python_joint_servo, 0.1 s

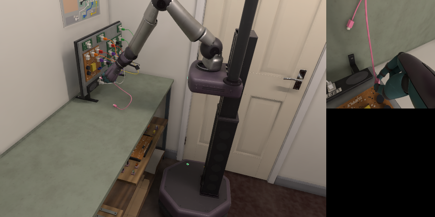R joints -19 51 -22 104 -49 -28 -61, 651 25 1035, 84 -34 -43, 0 79 -62, 1, tips 14 35 124, 16 58 126, 6 45 63, -10 43 56, -22 41 51. Torso joints 866. Base. Camera 120 1258 1667, 11 -84 -53, -98 -17 7
arm.servo_j([-0.328, 0.883, -0.379, 1.815, -0.849, -0.486, -1.070])
arm.gripper.move(0.001)
arm.move_thumb(0.014, 0.035, 0.124)
arm.move_index(0.016, 0.058, 0.126)
arm.move_middle(0.006, 0.045, 0.063)
arm.move_ring(-0.010, 0.043, 0.056)
arm.move_little(-0.022, 0.041, 0.051)
torso.move(0.866)
base.move(0.000, 0.000, 0.000)

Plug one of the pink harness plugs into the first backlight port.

arm.servo_j([-0.482, 0.851, -0.494, 1.793, -0.766, -0.302, -1.157])
arm.gripper.move(0.000)
arm.move_thumb(0.016, 0.051, 0.119)
arm.move_index(0.018, 0.044, 0.121)
